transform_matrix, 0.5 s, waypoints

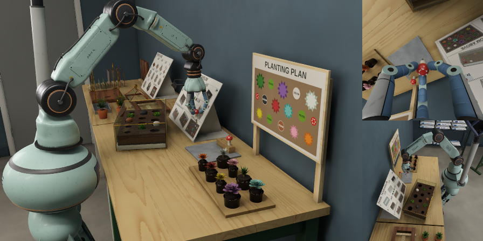R 547 120 172, 1 -2 -100, 86 51 0, 23, tips 0 -19 146, 17 10 146, -17 10 146. Base. Camera 60 -1293 626, 27 91 -32, 95 -30 -4
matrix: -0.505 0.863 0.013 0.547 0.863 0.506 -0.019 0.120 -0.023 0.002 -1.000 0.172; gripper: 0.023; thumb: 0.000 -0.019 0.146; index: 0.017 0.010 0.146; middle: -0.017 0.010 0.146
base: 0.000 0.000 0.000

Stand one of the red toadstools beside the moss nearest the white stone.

matrix: -0.371 0.929 0.006 0.372 0.927 0.370 -0.052 0.193 -0.051 -0.014 -0.999 0.201; gripper: 0.008; thumb: 0.000 -0.011 0.142; index: 0.007 0.004 0.141; middle: -0.007 0.004 0.141
